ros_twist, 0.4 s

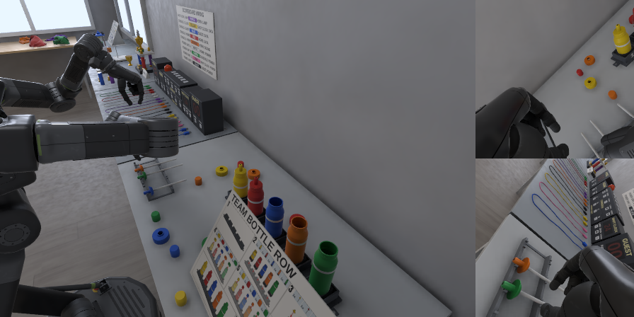R 399 84 150, 24 -9 -97, 42 91 2, 10, tips 15 29 125, 15 64 125, 7 43 74, -10 40 66, -22 39 60. L 451 119 351, 0 0 -100, -91 42 0, 8, tips 15 -30 125, 15 -63 126, 6 -43 75, -10 -40 66, -22 -39 59. Base. Camera 62 -848 732, 57 60 -56, 72 -69 -1

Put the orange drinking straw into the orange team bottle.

right_twist: {linear: {x: -0.052, y: 0.182, z: -0.128}, angular: {x: -0.21, y: -0.45, z: 0.32}}
right_gripper: {position: 0.010}
right_thumb: {thumb_x: 0.000, thumb_y: 0.000, thumb_z: 0.000}
right_index: {index_x: 0.000, index_y: 0.000, index_z: 0.000}
right_middle: {middle_x: 0.000, middle_y: 0.000, middle_z: 0.000}
right_ring: {ring_x: 0.000, ring_y: 0.000, ring_z: 0.000}
right_little: {little_x: 0.000, little_y: 0.000, little_z: 0.000}
left_twist: {linear: {x: 0.000, y: 0.002, z: 0.000}, angular: {x: 0.00, y: 0.00, z: 0.00}}
left_gripper: {position: 0.008}
left_thumb: {thumb_x: 0.000, thumb_y: 0.000, thumb_z: 0.000}
left_index: {index_x: 0.000, index_y: 0.000, index_z: 0.000}
left_middle: {middle_x: 0.000, middle_y: 0.000, middle_z: 0.000}
left_ring: {ring_x: 0.000, ring_y: 0.000, ring_z: 0.000}
left_little: {little_x: 0.000, little_y: 0.000, little_z: 0.000}
cmd_vel: {linear: {x: 0.000, y: 0.000}, angular: {z: 0.000}}
